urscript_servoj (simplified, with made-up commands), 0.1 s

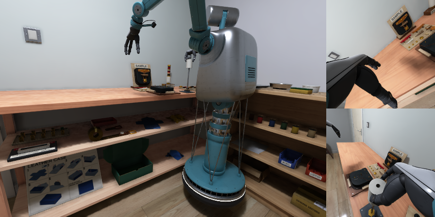R joints 86 50 -52 130 90 -73 61, 392 -74 1097, -26 43 -87, 88 48 -3, 29, tips 15 15 124, 15 74 125, 6 45 63. L joints 31 147 -45 116 -21 30 145, 351 510 1097, 0 0 -100, -100 0 0, 96, tips 15 12 123, 21 -106 124, 4 -106 125. Torso joints 265. Base. Camera -470 998 996, 71 -66 -24, -67 -74 5
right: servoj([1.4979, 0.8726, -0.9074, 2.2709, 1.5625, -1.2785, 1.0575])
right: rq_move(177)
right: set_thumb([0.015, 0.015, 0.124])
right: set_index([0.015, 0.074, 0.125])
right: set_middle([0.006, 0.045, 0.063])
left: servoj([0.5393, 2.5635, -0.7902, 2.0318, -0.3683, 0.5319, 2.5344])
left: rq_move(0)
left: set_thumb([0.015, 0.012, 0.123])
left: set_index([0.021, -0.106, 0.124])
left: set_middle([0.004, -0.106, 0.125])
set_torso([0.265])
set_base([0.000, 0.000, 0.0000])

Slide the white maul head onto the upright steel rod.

right: servoj([1.4837, 0.8775, -0.9124, 2.2780, 1.5499, -1.2693, 1.0553])
right: rq_move(217)
right: set_thumb([0.017, 0.042, 0.118])
right: set_index([0.018, 0.048, 0.118])
set_base([0.000, 0.000, -0.0001])
